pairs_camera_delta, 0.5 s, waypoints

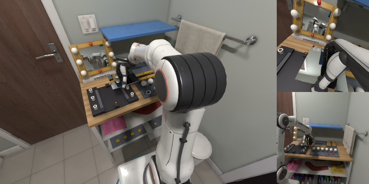R -129 -94 809, -27 75 60, -30 -66 69, 136, tips 21 -33 165, 30 163 167, 5 167 167, -18 169 161, -40 157 139. Base. Head -20 45. Camera 584, 0 -71 -71

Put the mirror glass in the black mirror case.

position x=-61 y=+67 z=-61 rotation rx=+2.3 ry=-2.6 rz=+0.4 thumb thumb_x=-2 thumb_y=+3 thumb_z=+1 index index_x=+0 index_y=-2 index_z=+1 middle middle_x=+0 middle_y=-4 middle_z=+1 ring ring_x=+1 ring_y=-7 ring_z=+3 little little_x=+0 little_y=+0 little_z=+0 | base forward=+0 left=+0 turn_left=+0.0 | head pan=+0.1 tilt=+0.0
